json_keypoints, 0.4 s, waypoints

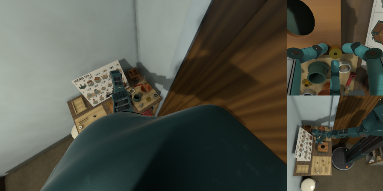R 524 -73 911, 6 -1 -100, 85 -52 5, 34, tips 0 -25 152, 22 13 152, -22 13 152. Base. Camera 83 -35 1702, 38 -25 -89, -55 -84 0
{"arm": {"points": [517.4, -72.5, 1030.4, 501.1, -59.5, 909.1, 547.1, -87.3, 911.9], "thumb": [0.0, -25.3, 152.3], "index": [21.7, 12.5, 152.3], "middle": [-21.9, 12.7, 152.5]}, "base": [0.0, 0.0, 0.000]}

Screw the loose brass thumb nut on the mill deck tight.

{"arm": {"points": [517.7, -72.3, 1031.2, 499.5, -82.8, 910.1, 549.4, -63.2, 912.7], "thumb": [0.0, -25.6, 152.4], "index": [21.4, 12.6, 152.0], "middle": [-21.2, 12.5, 151.8]}}
